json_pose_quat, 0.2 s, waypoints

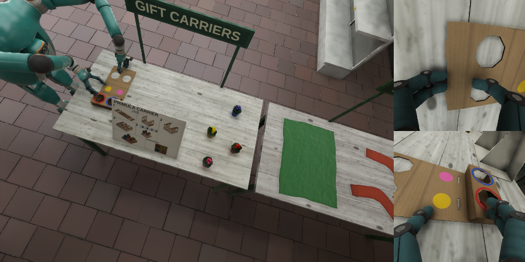R 471 -9 40, 80 -16 -58, 8 -92 37, 101, tips 0 -59 146, 12 59 147, -12 59 146. L 534 208 10, 1 -22 -98, 5 -97 22, 40, tips 0 29 129, 12 -28 131, -12 -28 131. Base. Camera 1196 -585 1240, 0 39 -92, 95 30 12
{"right": {"position": [0.471, -0.009, 0.040], "rotation": [0.152, 0.880, 0.120, 0.435], "gripper": 0.101, "thumb": [0.000, -0.059, 0.146], "index": [0.012, 0.059, 0.147], "middle": [-0.012, 0.059, 0.146]}, "left": {"position": [0.534, 0.208, 0.010], "rotation": [0.110, 0.994, 0.026, 0.004], "gripper": 0.040, "thumb": [0.000, 0.029, 0.129], "index": [0.012, -0.028, 0.131], "middle": [-0.012, -0.028, 0.131]}, "base": [0.000, 0.000, 0.000]}

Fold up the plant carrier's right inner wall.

{"right": {"position": [0.471, -0.010, 0.029], "rotation": [0.153, 0.884, 0.124, 0.425], "gripper": 0.107, "thumb": [0.000, -0.070, 0.144], "index": [0.012, 0.059, 0.146], "middle": [-0.012, 0.050, 0.148]}, "left": {"position": [0.535, 0.212, 0.006], "rotation": [0.150, 0.988, 0.026, 0.005], "gripper": 0.041, "index": [0.012, -0.029, 0.131]}}
